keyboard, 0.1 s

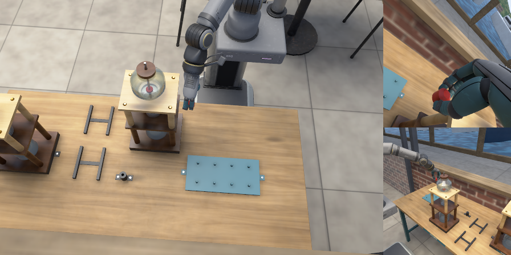R 22 843 506, 0 100 0, -28 0 -96, 13, tips 12 26 104, 18 53 105, 3 51 105. Base. Camera 1206, 2 90 45, 100 -3 0

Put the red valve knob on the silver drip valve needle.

> a13 r18 w4 x13
